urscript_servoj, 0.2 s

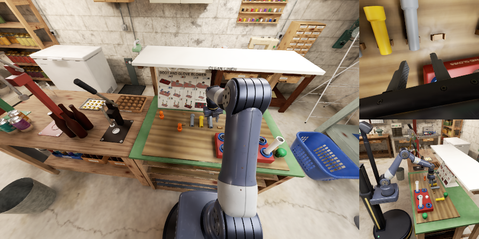R joints -5 46 72 -12 65 -2, 581 4 106, -1 -18 -98, 22 -96 18, 44. Torso joints 518. Base. Camera 20 162 703, 68 8 -73, 11 -99 0
servoj([-0.0844, 0.8012, 1.2486, -0.2029, 1.1281, -0.0424])
rq_move(153)
set_torso([0.518])
set_base([0.000, 0.000, 0.0000])

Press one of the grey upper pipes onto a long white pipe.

servoj([-0.0199, 0.8284, 1.2062, -0.0454, 1.0432, -0.0028])
set_base([0.000, 0.000, 0.0001])
